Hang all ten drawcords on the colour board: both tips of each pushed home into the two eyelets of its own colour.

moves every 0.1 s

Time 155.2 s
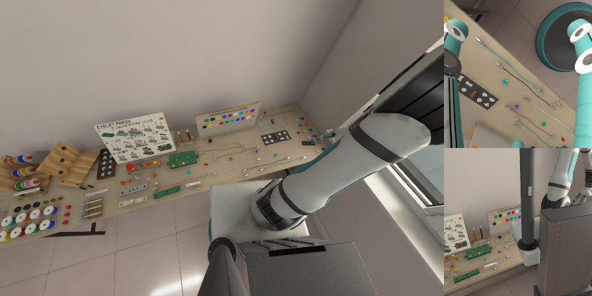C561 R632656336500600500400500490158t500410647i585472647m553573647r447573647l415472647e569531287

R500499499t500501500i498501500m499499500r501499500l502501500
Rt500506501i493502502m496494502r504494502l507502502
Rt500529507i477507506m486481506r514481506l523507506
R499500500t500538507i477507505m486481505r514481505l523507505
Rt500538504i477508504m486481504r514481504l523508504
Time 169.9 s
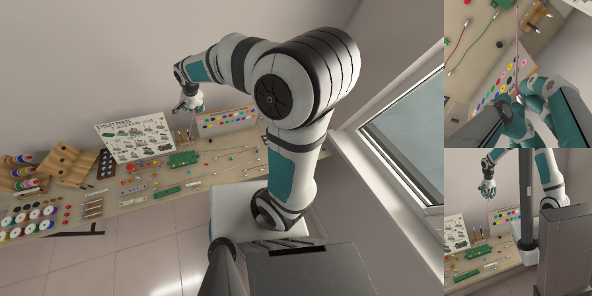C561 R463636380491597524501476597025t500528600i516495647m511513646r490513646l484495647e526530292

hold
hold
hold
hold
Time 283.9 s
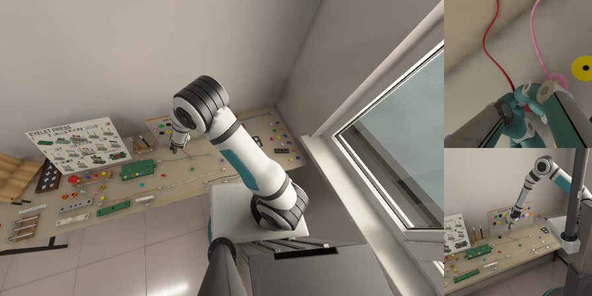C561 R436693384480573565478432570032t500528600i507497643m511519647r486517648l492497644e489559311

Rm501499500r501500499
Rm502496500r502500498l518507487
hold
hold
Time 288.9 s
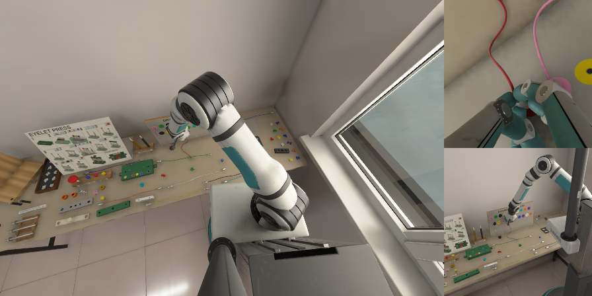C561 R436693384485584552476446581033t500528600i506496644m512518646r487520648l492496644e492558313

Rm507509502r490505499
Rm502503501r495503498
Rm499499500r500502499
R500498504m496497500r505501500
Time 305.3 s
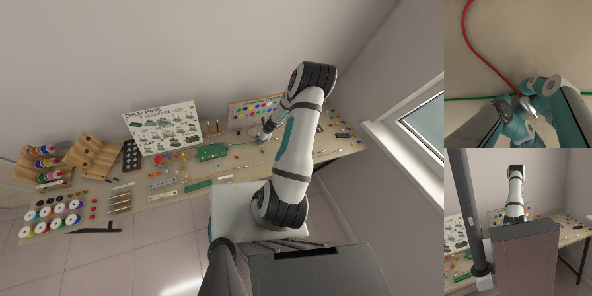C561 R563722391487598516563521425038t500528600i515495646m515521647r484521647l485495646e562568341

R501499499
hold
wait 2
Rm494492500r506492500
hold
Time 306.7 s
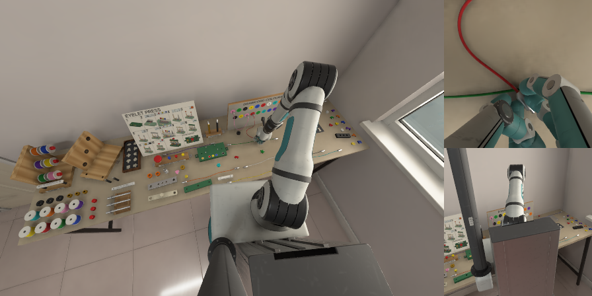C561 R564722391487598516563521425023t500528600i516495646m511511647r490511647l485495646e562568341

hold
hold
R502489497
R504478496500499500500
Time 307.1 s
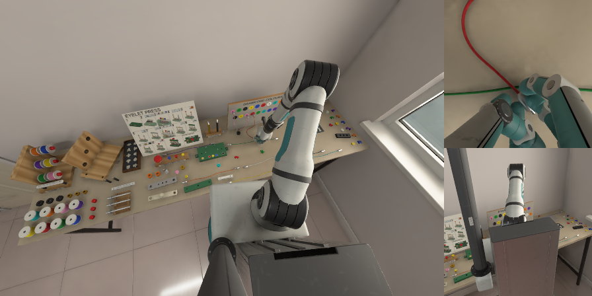C561 R564719391487598516563521425024t500528600i516495646m511512647r490513647l485495646e562566340

R505465496500497500500
R505458496499493500500
R503456500498484499500
R502460504497477498500
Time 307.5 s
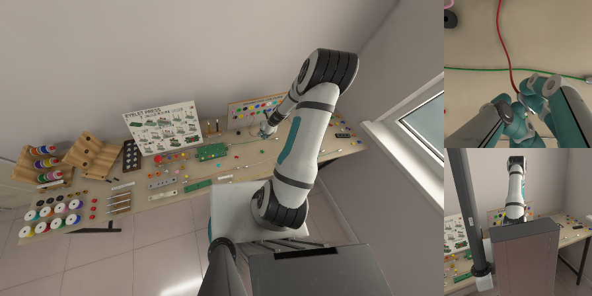C561 R566702391485598512576519437025t500528600i515495646m511512647r490513647l485495646e561555332

R501464507497473498500
R501467508497471498500
R501467508497471497500
R501467508497471497500
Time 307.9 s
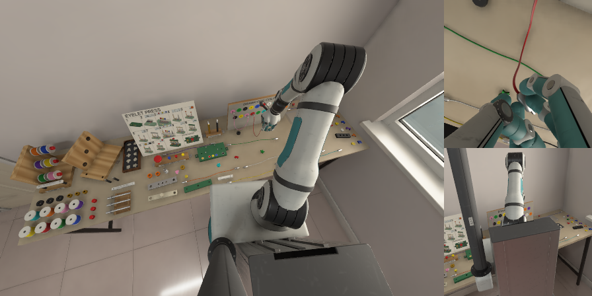C561 R566687394487599501596513475025t500528600i515495646m511512647r490513647l485495646e559550327

R501468508498471497500
R501469508499471497500
R501470508499471496500
R501471508499471496500
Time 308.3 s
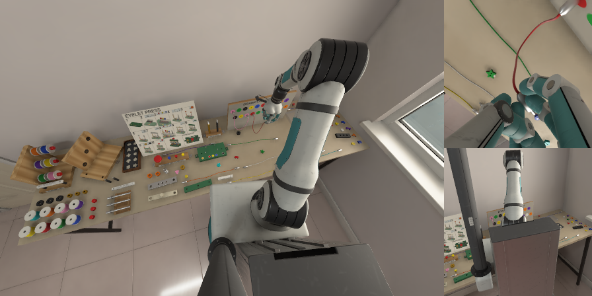C561 R567674398494600495598507519024t500528600i515495646m511512647r490513647l485495646e556546324

R501472509500471497500
R501473510501471497500
R501476511502471497500
R502478512502471497500
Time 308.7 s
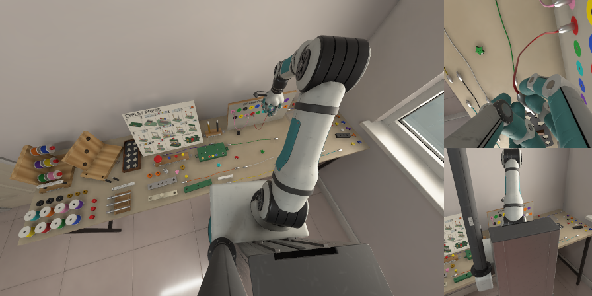C561 R567663403501600495580502559025t500528600i515495646m511512647r490513647l485495646e553544322

R501479512502471498500
R501481514503470499500
R501484515503470499500
R501486516503470499500
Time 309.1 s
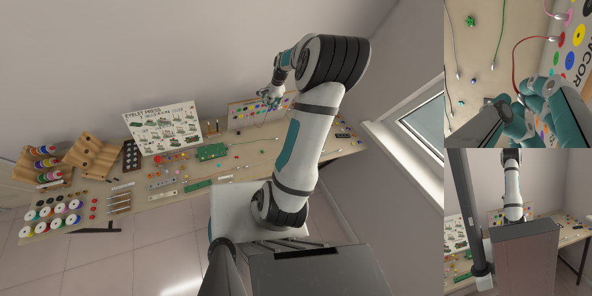C561 R568655409504600500546498589024t500528600i515495646m511512647r490513647l485495646e552543321

R500488516504470500500
R501489516504471501500
R503491514503471501500
R503493512503472501500
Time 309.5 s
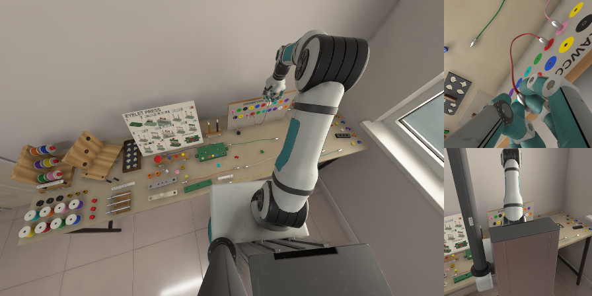C561 R568651417501600506503494600025t500528600i515495646m511512647r490513647l485495646e553544321

R504496509503476501500
R504500504503480501500
R504503500502484501500
R504504497502489500500
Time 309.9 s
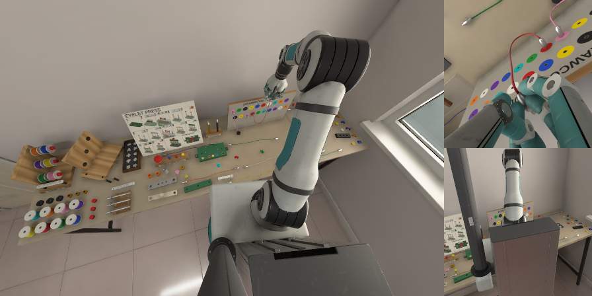C561 R569652419497599510475490596024t500528600i515495646m511512647r490513647l485495646e554545322

R503502497501494500500
R501500498
hold
hold
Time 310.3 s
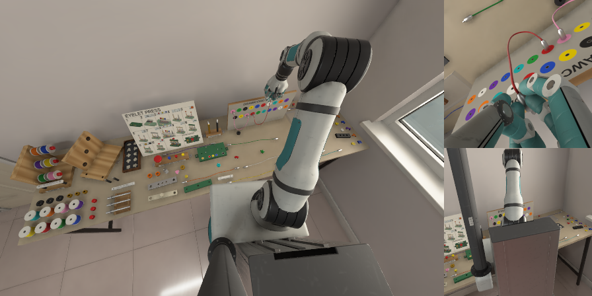C561 R570652418497599510472489595025t500528600i515495646m511512647r490513647l485495646e555545322

hold
R500499499
hold
hold
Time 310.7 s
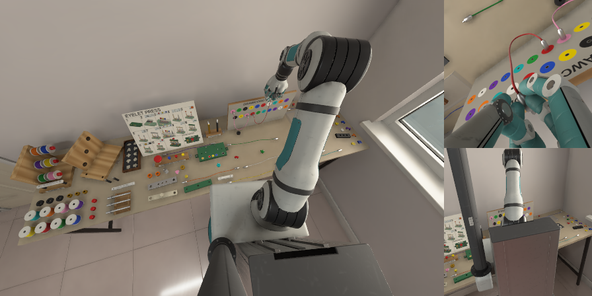C561 R570652418497599510472489595025t500528600i515495646m511512647r490513647l485495646e555545322

R497501509498500499500
R494504518496500499500
R494508521496501499500
R495509518496501499500
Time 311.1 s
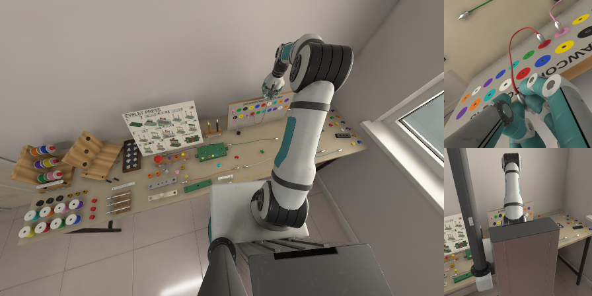C561 R567655426499600505473495596025t500528600i515495646m511512647r490513647l485495646e554551329

R496509510
R499509503
R501505499
hold
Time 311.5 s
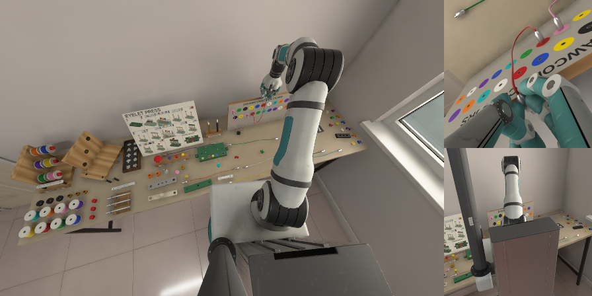C561 R567658428499600504473496596024t500528600i515495646m511512646r490513646l485495646e554555333

hold
hold
hold
hold
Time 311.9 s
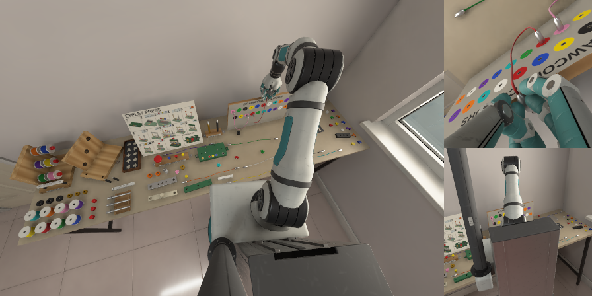C561 R567658428499600504473496596024t500528600i515495646m511512646r490512646l485495646e554555333

Rm506508500r494508500
hold
Rm506508499r494508499
Rm506508500r494508500
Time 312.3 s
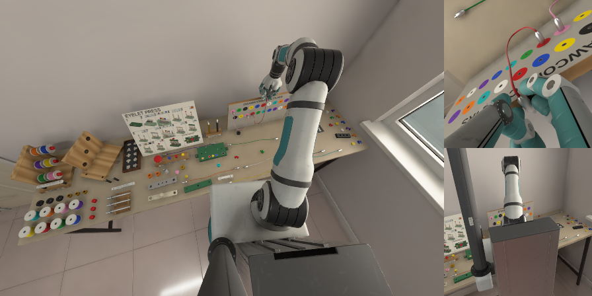C561 R567658428499600503473496596036t500528600i515495646m516520645r485520645l485495646e554555333

Rm502504501r498503501
Rm499501501r500501501
hold
hold
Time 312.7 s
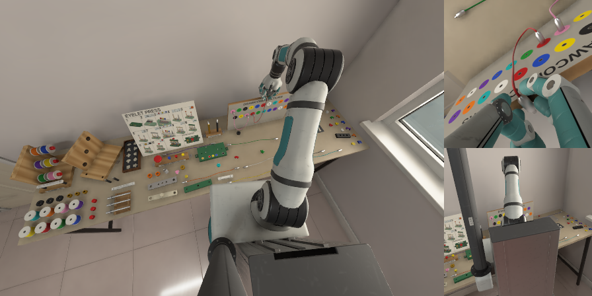C561 R567658428499600503473496596039t500528600i515495646m517522646r484522646l485495646e554555333

Rr501499500
hold
hold
hold
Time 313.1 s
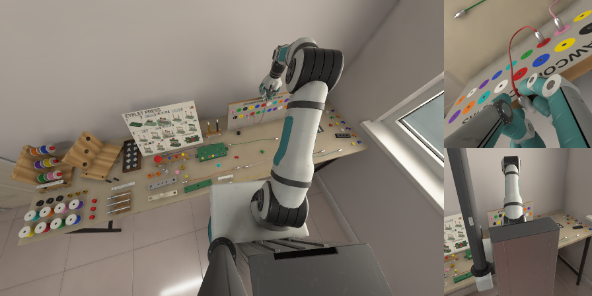C561 R567658428499600503473496596038t500528600i515495646m516522646r484521646l485495646e554555333

hold
hold
hold
hold
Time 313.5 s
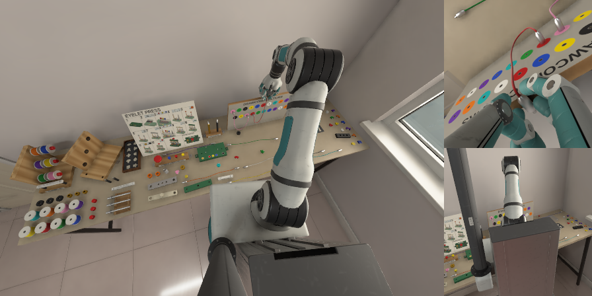C561 R567658428499600503473496596038t500528600i515495646m516522646r484521646l485495646e554555333

hold
hold
R500500499503500501500
R500500498506499502500
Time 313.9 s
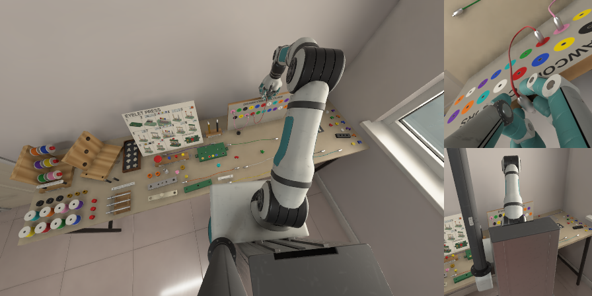C561 R567659428498600506472493596038t500528600i515495646m516522646r484521646l485495646e554554332

R501500497509499502500
R501500497510500502500
R501501497510500503500
R501502498509499503500
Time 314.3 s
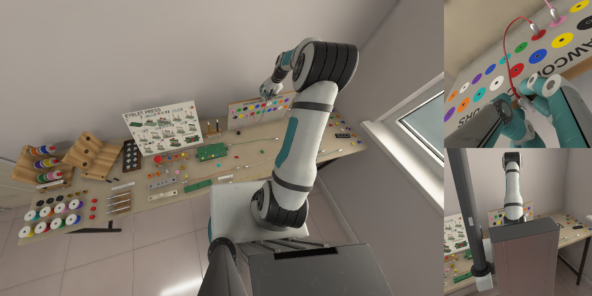C561 R567659427494598520472479594038t500528600i515495646m516522646r484521646l485495646e555549327

R500502498509499503500
R500501498508499502500
hold
hold
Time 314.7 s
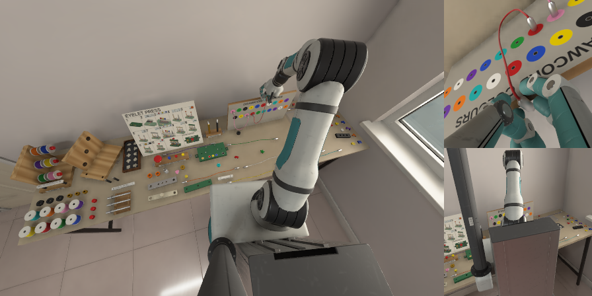C561 R567660427492595529472470591038t500528600i515495646m516522646r484521646l485495646e555546324

hold
hold
Ri490503498m496495500r504495500l510503498
Ri485505494l514505494
Ri485505493l515505493
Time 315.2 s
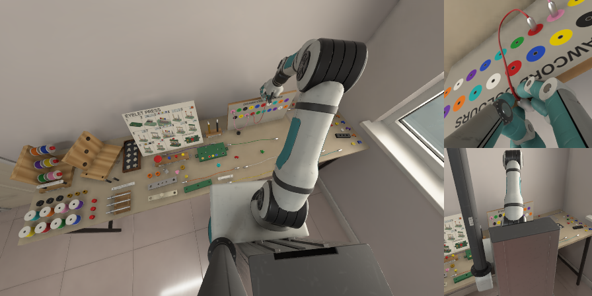C561 R567660427491595528472470591033t500528600i509497645m514519647r487518647l491497645e555546324

Ri489503493l511504493
Ri482504487m498498500r502497500
Rm497497500r503496500
Rm496496500r504496499l515503491
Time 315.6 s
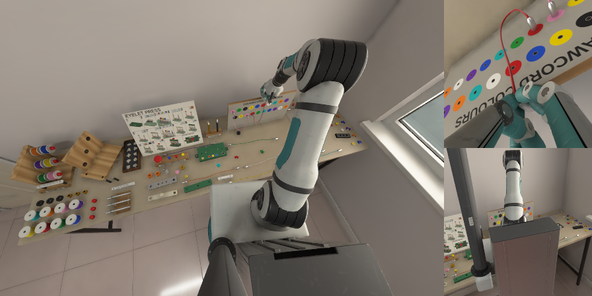C561 R567660427492595529472470591031t500528600i507500644m513517647r487517648l492499644e555546324

Rm495495499r505496498l519502487
Rm495496498r506496496l519501486
Rm495496496r506496495l520500486
hold
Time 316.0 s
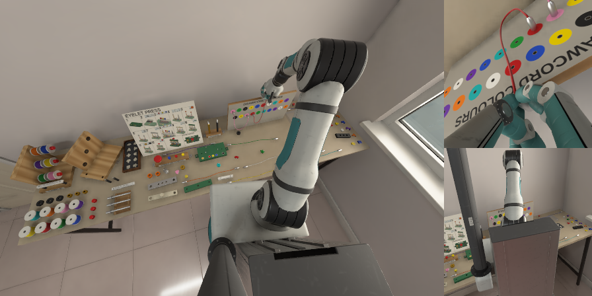C561 R567660427491595529472470591029t500528600i507499644m512516648r488516647l493499644e555546324

hold
hold
hold
R501494496501500501500
